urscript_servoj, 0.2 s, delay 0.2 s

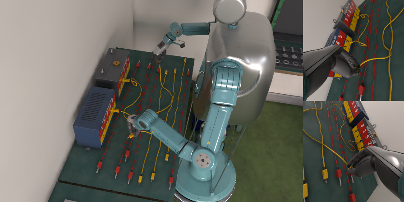R joints -8 46 -5 115 50 -56 -24, 379 -315 866, 7 -10 -99, 76 65 -1, 7, tips 16 37 124, 24 58 126, 6 59 126. L joints 3 37 -17 116 40 -63 -20, 401 233 866, 8 9 -99, -71 71 1, 7, tips 15 -31 125, 23 -52 126, 7 -53 126. Torso joints 384. Base. Camera 181 1093 2048, 11 -67 -73, -98 -19 3
servoj([-0.1456, 0.8011, -0.0800, 2.0114, 0.8797, -0.9804, -0.4215]) # right
rq_move(238) # right
set_thumb([0.016, 0.037, 0.124]) # right
set_index([0.024, 0.058, 0.126]) # right
set_middle([0.006, 0.059, 0.126]) # right
servoj([0.0491, 0.6500, -0.2892, 2.0170, 0.7057, -1.0947, -0.3464]) # left
rq_move(237) # left
set_thumb([0.015, -0.031, 0.125]) # left
set_index([0.023, -0.052, 0.126]) # left
set_middle([0.007, -0.053, 0.126]) # left
set_torso([0.384])
set_base([0.000, 0.000, 0.0000])

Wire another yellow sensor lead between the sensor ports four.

servoj([0.1603, 0.8024, -0.2810, 1.8228, 1.1140, -1.0614, -0.7463]) # right
rq_move(255) # right
set_thumb([0.017, 0.051, 0.120]) # right
set_index([0.023, 0.052, 0.124]) # right
set_middle([0.006, 0.051, 0.122]) # right
servoj([0.2793, 0.5867, -0.4373, 1.8656, 0.8698, -1.1578, -0.5954]) # left
rq_move(255) # left
set_thumb([0.017, -0.048, 0.120]) # left
set_index([0.022, -0.045, 0.123]) # left
set_middle([0.006, -0.045, 0.122]) # left
set_base([0.000, 0.000, 0.0001])
